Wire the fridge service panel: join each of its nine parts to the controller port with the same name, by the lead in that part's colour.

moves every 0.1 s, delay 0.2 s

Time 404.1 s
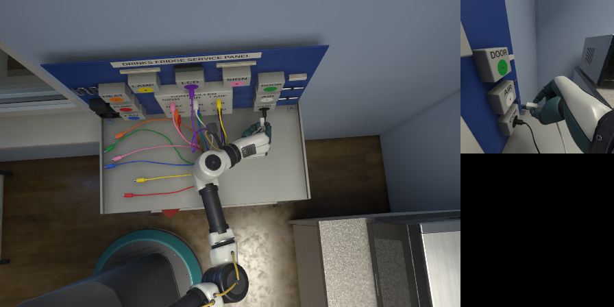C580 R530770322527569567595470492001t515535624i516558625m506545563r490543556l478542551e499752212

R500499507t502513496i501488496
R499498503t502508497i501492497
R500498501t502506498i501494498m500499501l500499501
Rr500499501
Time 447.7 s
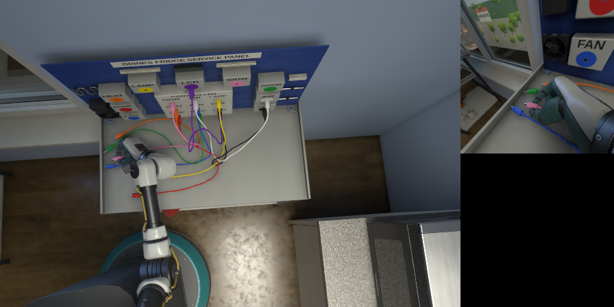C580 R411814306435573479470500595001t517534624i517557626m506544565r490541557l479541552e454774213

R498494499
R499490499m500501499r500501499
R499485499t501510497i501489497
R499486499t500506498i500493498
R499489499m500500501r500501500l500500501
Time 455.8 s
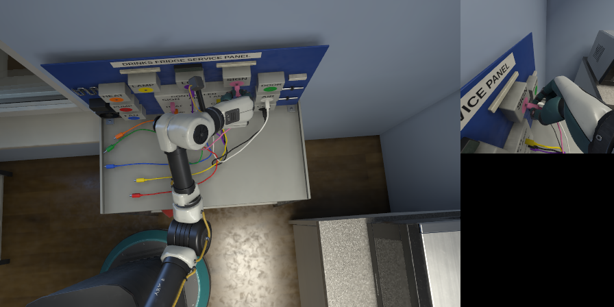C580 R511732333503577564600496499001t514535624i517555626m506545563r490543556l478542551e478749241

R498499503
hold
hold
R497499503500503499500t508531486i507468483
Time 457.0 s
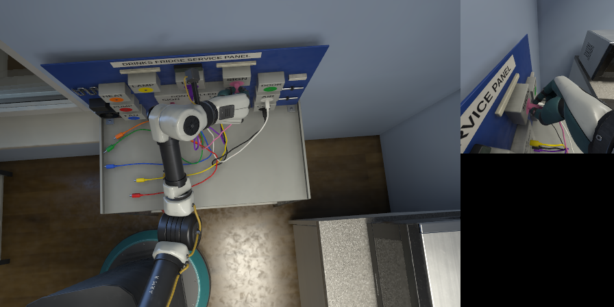C580 R510732335511577563599496489000t513536624i516556626m506545563r490543556l478542551e471746245

R498505505t510532484
R498503504499498500500
R498502503
hold
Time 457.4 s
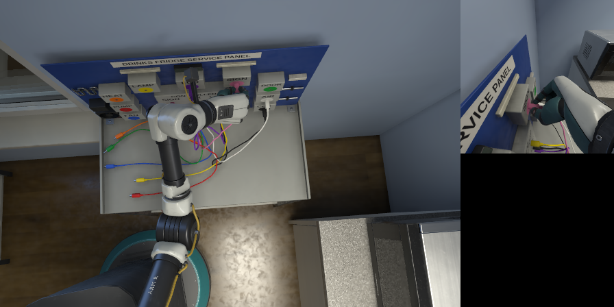C580 R510732335513576564599495486000t512536623i516556626m506545563r490543556l478542551e471746245

R498502503500499501500
hold
hold
R501501502500493500500
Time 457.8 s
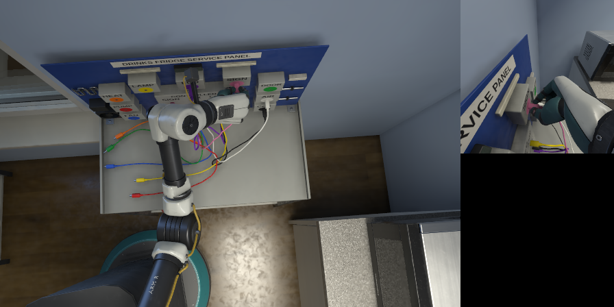C580 R510732335511577563599495488000t513536623i516556626m506545563r490543556l478542551e471746245

R504500501500488501500t511532485
R504500500500490501500
R502500499
hold
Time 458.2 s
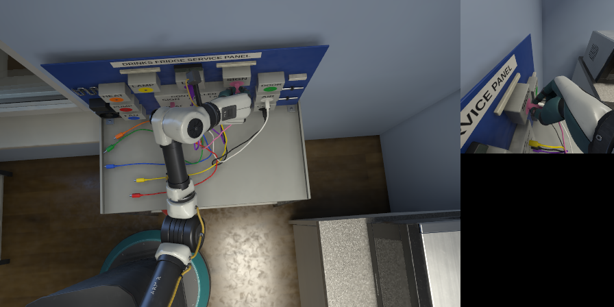C580 R510732335508577564600495494000t514536624i516556626m506545563r490543556l478542551e475747243

Rt508534483
hold
hold
R499499501500502499500
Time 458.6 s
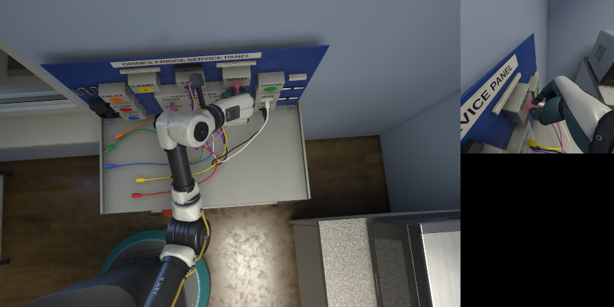C580 R511732335503577564600496500000t515535624i516555626m506545563r490543556l478542551e477748242

R497499502500503499500
R497499504500505500500
R497500505500505500500
R497500506500505500500
R497500506501504499500
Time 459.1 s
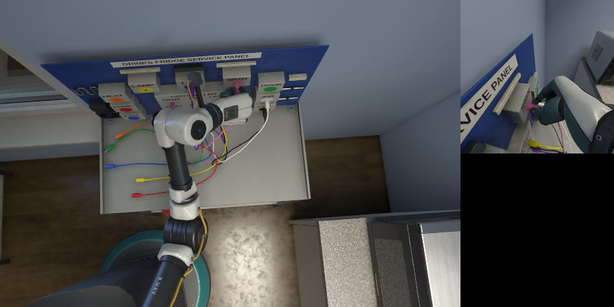C580 R510732335506577564600496496000t514535624i516555626m506545563r490543556l478542551e475747243

R497500506
R498501506t511533484
R498501506500500500500
hold
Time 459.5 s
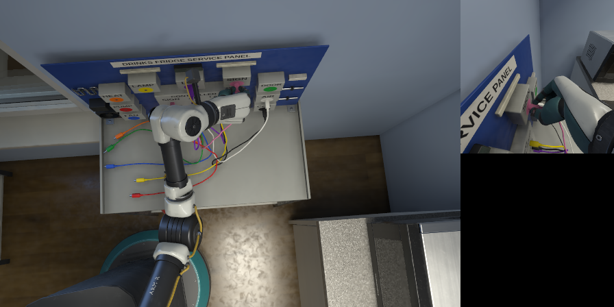C580 R510731335510576564599495491000t513536624i516555626m506545563r490543556l478542551e472746245

hold
R500501503500497501500
R501501501500494501500
R502500499500493500500
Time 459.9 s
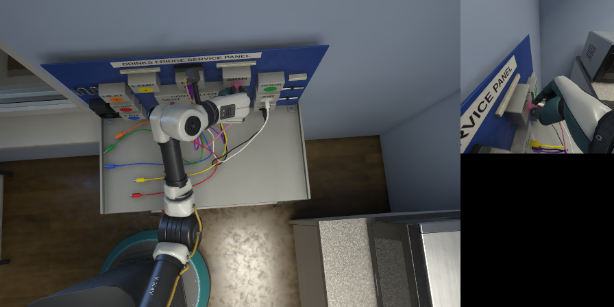C580 R510731335510577563599495490000t513536624i516555626m506545563r490543556l478542551e472746245

R502500497500494500500
R501500496
R499501495t501531484i506471482
R498501495
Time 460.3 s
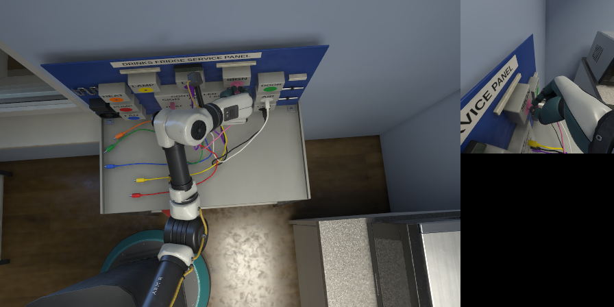C580 R511731335504577564600496499000t518538623i517549624m506545563r490543556l478542551e476747243

hold
R499502495
hold
R500502496499500500500
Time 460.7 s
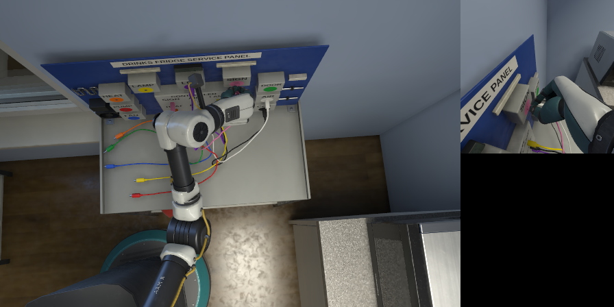C580 R511731334503576564600496500000t518539623i518549624m506545563r490543556l478542551e477748242

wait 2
R499500497t501528486i505475485r500500501
R499496498t499514494i502490494m500499504r500498503l501498502
R498492496t497497500i498509500m500499508r500499505l500499505
R498487494t497491501i497516501m500500508r500499505l501498505
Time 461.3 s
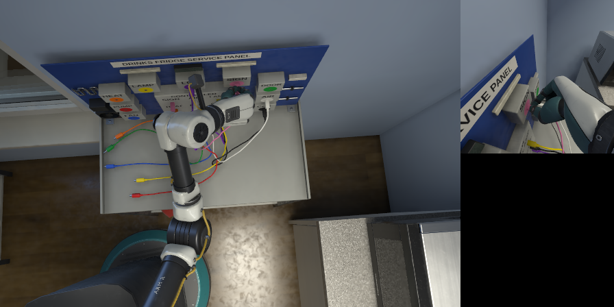C580 R511731334503576565600496500000t518539623i518549624m506545563r490543556l478542551e478748242

R498482491t497489502i497514502m500500506r500499504
R497480489500499500500m500500502r500500502l500500502
R493484486499494498500m500500502r500500502l500500502
R487492483498488496500m500500501r500500502
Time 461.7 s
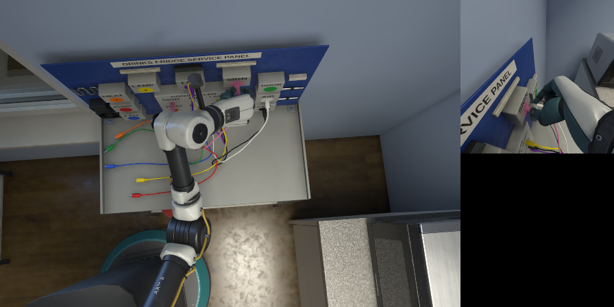C580 R511727332503577564600496500006t516532624i516562625m506545572r490541562l478539556e477746243

R478500477497481494500r500500502l501500502
R469505471496477493500m500499501r500500502
R459512466495474493500
R451519463493472494500r500499501l500500501
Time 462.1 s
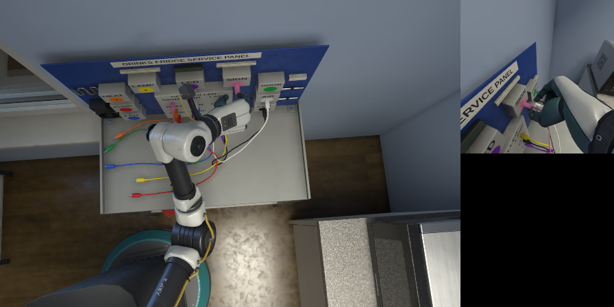C580 R506724326498578562599492514011t515529625i516564626m506544573r490541564l478539558e481749239

R448524464493473495500r500499501
R448527465492473496500
R449530467492474498500
R448533470491473499500
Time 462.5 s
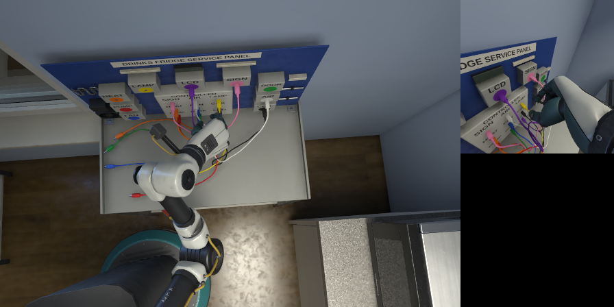C580 R488731312484584552586485549010t515529625i516564626m506544574r490540566l478539559e485759227

R448536474491473500500
R447538479492472501500
R447539486493472502500
R446542492493471504500
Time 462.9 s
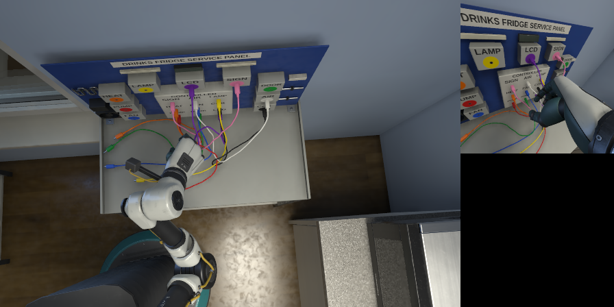C580 R468745299471589534562491578010t515529625i516564626m506544574r490540566l478539560e479768216

R446543500494471505500
R447544506496472506500
R448544512497473506500
R449545515498474507500
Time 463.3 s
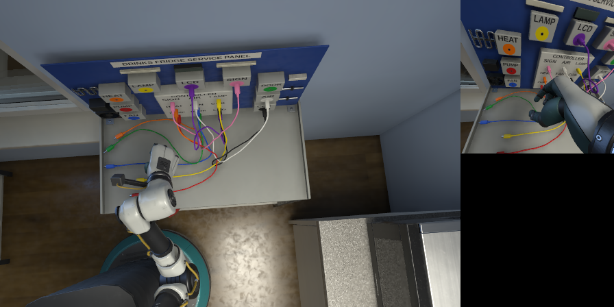C580 R449759295459590515532499595010t515529625i516564626m506544574r490540566l478539560e467774208

R451545518499474507500
R452547520499474508500
R455548522499474508500
R459548523500475508500
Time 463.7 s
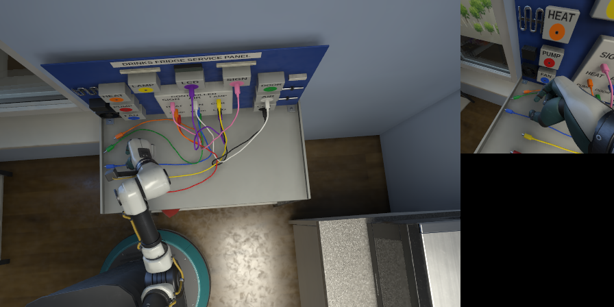C580 R426779299450586491491505599010t515529625i516564626m506544574r490540566l478539560e456775209

R467543521501478507500
R474537518501481506500
R483527513500485504500
R490518508500490503500
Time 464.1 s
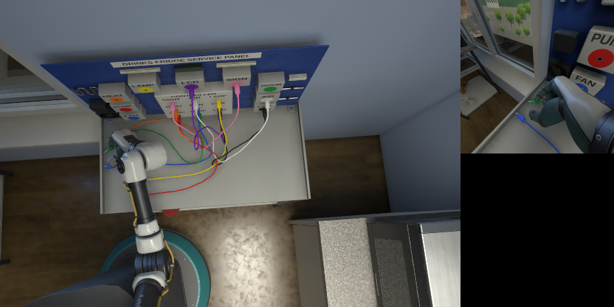C580 R409798307447580472456503590010t515529625i516564626m506544574r490540566l478539560e450770220

R495510504501494502500
R498504502
hold
hold
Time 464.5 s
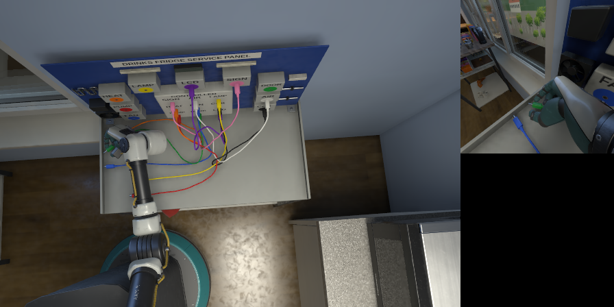C580 R404807311448578464442500582010t515529625i516564626m506544574r490540566l478539560e448764230

R499499499
hold
hold
hold
R497501502496500493500
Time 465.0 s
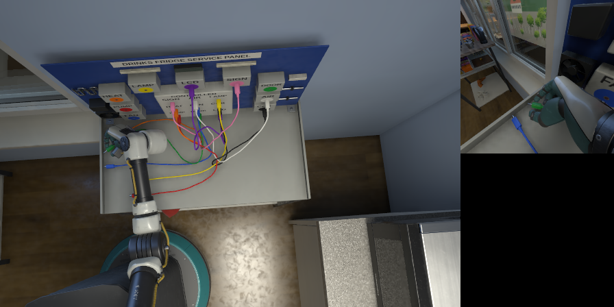C580 R404808311449578464442500581010t515529625i516564626m506544574r490540566l478539560e448763231

R496504506493500487500
R494505508494501489500
R496507506
R498509503
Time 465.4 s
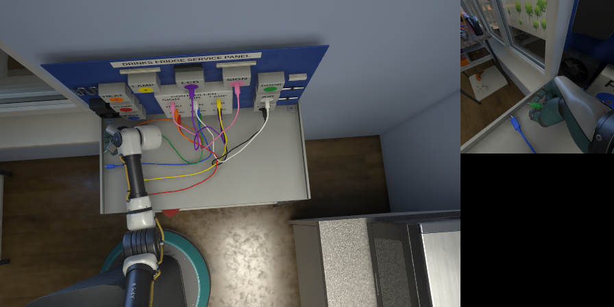C580 R404809313457580459443510581010t515529625i516564626m506544574r490540566l478539560e445761234

R499509502
R499507500
R499505500
Ri499501500
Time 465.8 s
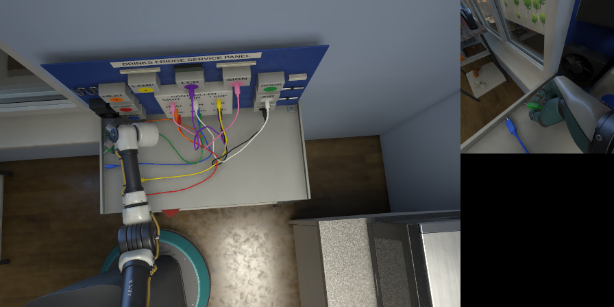C580 R403814315458581458443512582010t515529625i516564626m506544574r490540566l478539560e443757237

hold
hold
Rt500506500i499497501
R501503497
Rt500506500i500496501
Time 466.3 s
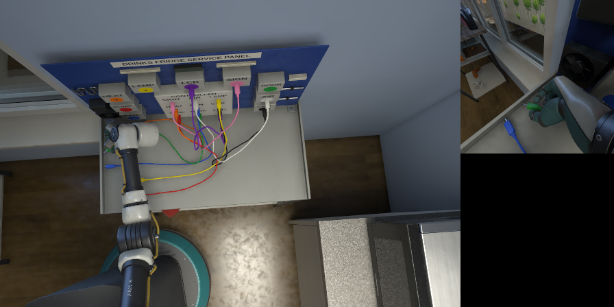C580 R403814315457581459443512582009t515529625i516562625m506543574r490540566l478539560e443756238

R501504496t500506500i500494500
Rt500503499i500496499
Rt501509497i501491497m500500498r500500498l501500499
R501502495t501514495i502486494m500500497r500500497l501500497
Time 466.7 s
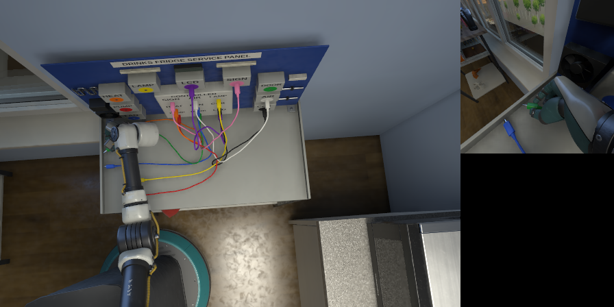C580 R403814315457581459443511582003t515534625i516559626m506543574r490540566l478539560e443756238

R501498495t502516494i503485494m500500497
R500492495m500500497r500500497l501500497
R500487497m500500497r500500497l501500498
R499488498t501510497i501490497m500500497l501500498
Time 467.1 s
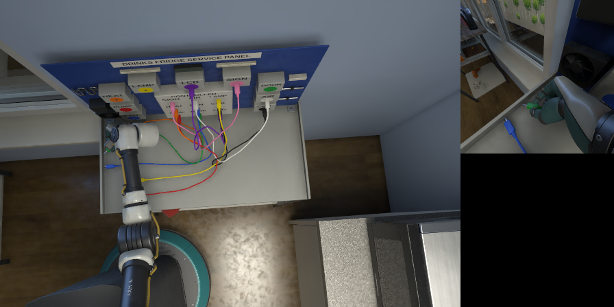C580 R403814315458581459444512582001t515535625i516557625m506544572r490540564l479539557e443757238

R499492498t501506498i500494498m500500497r500500497l500500498
Rm500500497l500500498
R499497499m500500497r500501498l500501498
Ri500494498m500501498
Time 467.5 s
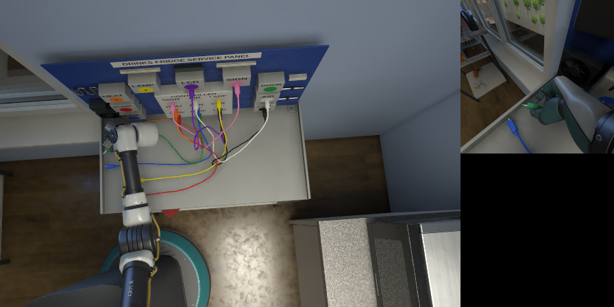C580 R403810314458581459444512582001t515535624i517558626m507544568r490540561l479539555e443758236

hold
hold
Rr499501499l500501500
hold
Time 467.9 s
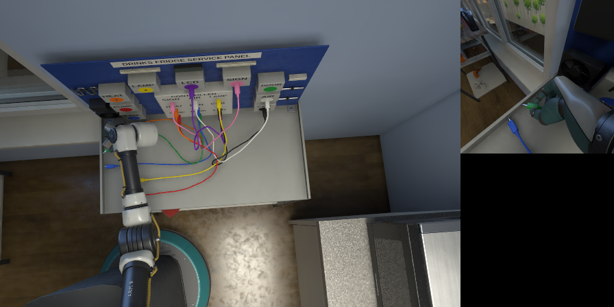C580 R403810314458581459443512582002t515534624i516558626m507545565r490541559l479540553e443758236

hold
R500499499
hold
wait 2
R503495496
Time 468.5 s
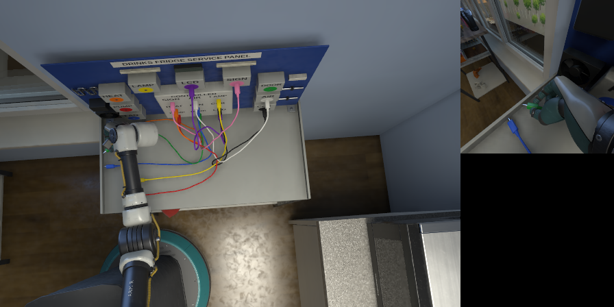C580 R403810314458581459443512582002t515534624i516558626m507545565r490541558l478541553e443758236

R507490492499501499500
R515484486497504499500
R521478481495506499500
R530471475494508498500t501508498i501493498r500501499
R535464471493509498500t501510497i501491497m500500499l500500499
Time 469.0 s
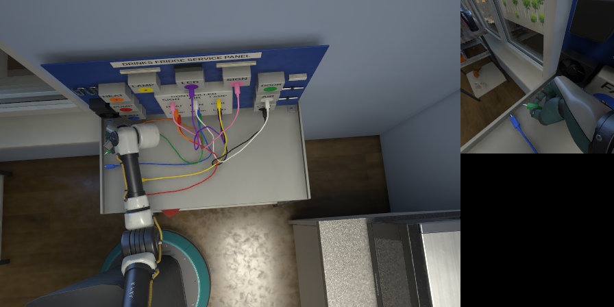C580 R406807312458580458445514583002t515534624i516558626m507545565r490541558l478541553e445761233

R541460467492510497500t502511497i502490496m500500498
R543458465491511496500t502512497i502488496r500501498l500500499
R545458465490512495500t502514496i502487496l500500499
R546458465490513494500t502515495i502486495
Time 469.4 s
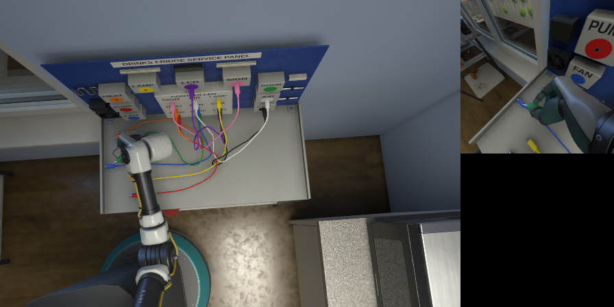C580 R420794301455578457457523587002t515534624i516557625m507545564r490542557l478541552e456769223

R549460468489513492500
R552462472488513491500
R556464481487514490500
R559464489487516490500
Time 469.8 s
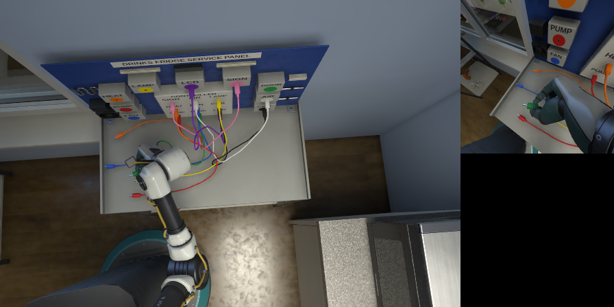C580 R436780289453577456473535590001t515535624i516557626m507545563r490543556l478541551e478768215

R561464500488519490500
R561465509491520491500t502513496i502488496
R559467517494521492500t501508498i501493498
R557468522497521493500t501507498i501494498
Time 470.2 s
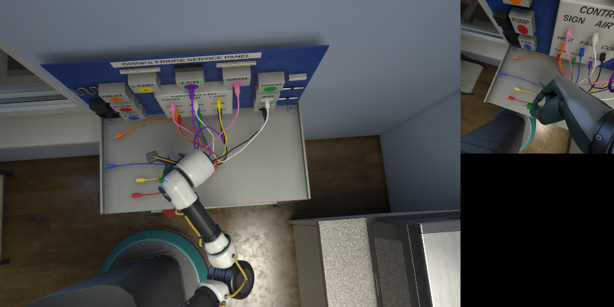C580 R458767282454575453497552586001t515535624i516557626m507545563r490543556l478541551e507750214

R557470526500522493500m500500501r500500501l501500501
R558472528502523494500t501507498
R558476528504523494500t501508498i501492497
R557479527505524494500t501510497i502490497
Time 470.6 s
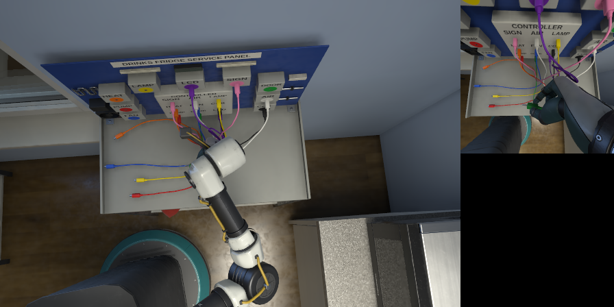C580 R485753291449578464530556577002t515534624i516558626m507545563r490543556l478541551e518734216

R553484525505525494500t501511497i502489496m500500499l500500499
R549489524506526494500t501513496i502487496r500500499
R542494523506525493500t501514496i502486495
R536497522507525493500t501516495i502485494r500501499
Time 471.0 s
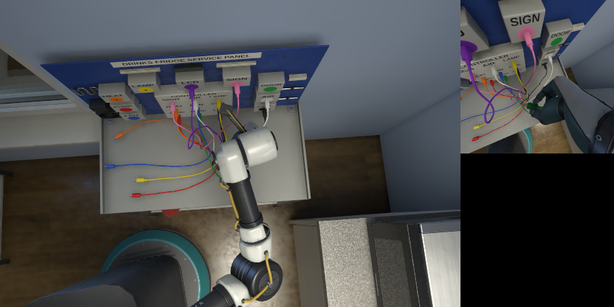C580 R508745303446583486558549565001t515535624i516558626m507545564r490543557l478541552e519729220

R528500521508525493500t502516495
R523501520508525492500
R518502520509524492500
R514503519510524492500
